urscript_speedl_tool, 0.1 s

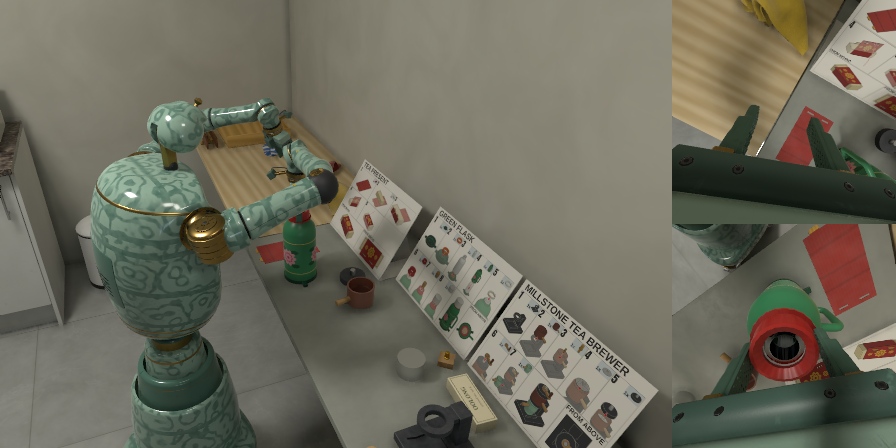R -115 894 1564, 0 100 0, -9 0 100, 69. L -179 835 1877, 28 93 24, 64 0 -76, 58. Base. Camera 1908, 1 51 86, 100 -1 0

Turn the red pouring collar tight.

speedl(in_tool([0.000, 0.000, 0.000, 0.00, 0.00, 1.99]), a=5) # right
rq_move(116) # right
speedl(in_tool([0.000, 0.000, 0.000, 0.00, 0.00, 0.00]), a=5) # left
rq_move(121) # left
set_base([0.000, 0.000, 0.00])
